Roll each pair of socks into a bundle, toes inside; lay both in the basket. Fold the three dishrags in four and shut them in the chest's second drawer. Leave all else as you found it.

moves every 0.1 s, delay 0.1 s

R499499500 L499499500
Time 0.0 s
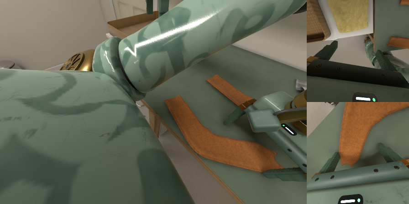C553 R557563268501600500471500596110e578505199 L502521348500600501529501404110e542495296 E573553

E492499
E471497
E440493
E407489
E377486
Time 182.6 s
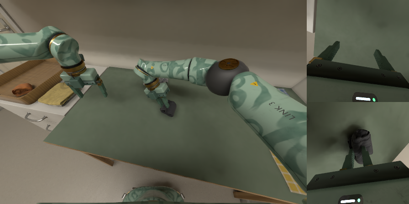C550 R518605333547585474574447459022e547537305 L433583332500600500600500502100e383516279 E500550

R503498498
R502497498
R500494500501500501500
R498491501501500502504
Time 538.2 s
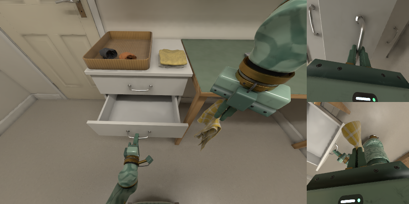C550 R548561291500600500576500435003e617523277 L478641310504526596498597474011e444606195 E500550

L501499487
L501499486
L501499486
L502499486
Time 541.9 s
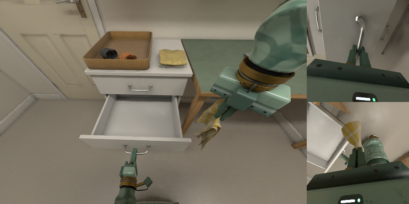C550 R548560291500600500576500435003e617523278 L478641291504526596498597474011e436599182 E500550

hold
L500499500
hold
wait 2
L500499500500500500519
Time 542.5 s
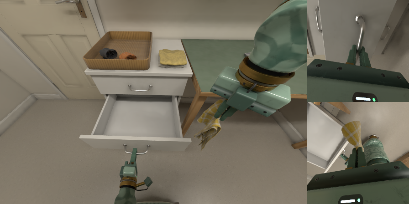C550 R548561291500600500576500435003e617523277 L478641291504526596498597474011e436599182 E500550

hold
hold
hold
L500500499500500500505
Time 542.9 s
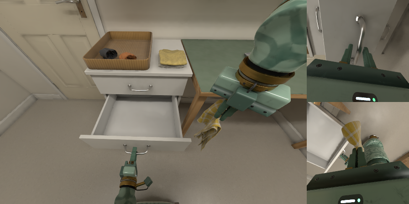C550 R548561291500600500576500435003e617523277 L478641291504526596498597474030e436599182 E500550

L500499494500500499500
L501498488500500499505
L501498487
L500499490
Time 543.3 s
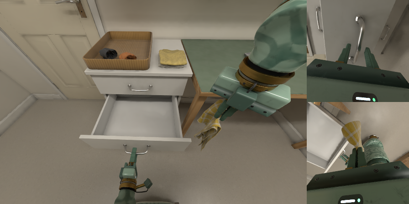C550 R548561291500600500576500435003e617523277 L478641289504526596499597474040e435598181 E500550

L496499492
L493498491
L491497490
L491497490
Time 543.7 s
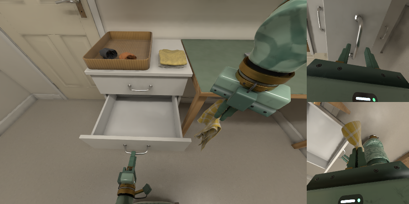C550 R548561291500600500576500435003e617523277 L476640285504526596499597474040e433597178 E500550

L490497491
L491497491
L491497490
L491497491
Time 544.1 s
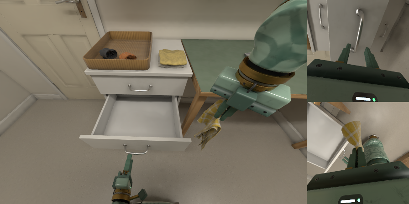C550 R548561291500600500576500435003e617523277 L472639281504526596499597474040e429594176 E500550

L494497494
hold
hold
L500500500
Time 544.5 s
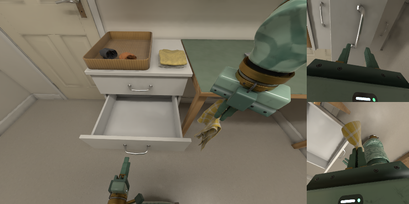C550 R548561291500600500576500435003e617523277 L470638278504526596499597474040e426592174 E500550

hold
B500506500
B500518499
B501531497
B502544496
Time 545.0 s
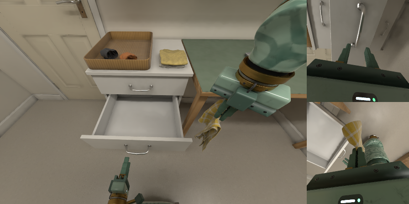C550 R548561291500600500576500435003e616523277 L470638278504526596499597474040e425592174 E500550

B502553496
B502560495
B502564495
B502566495
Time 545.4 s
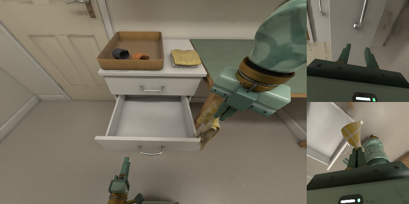C550 R548560291500600500576500435003e617523277 L470638278504526596499597474040e426592174 E500550

B502562496
B502556495
B502548496
B502537497
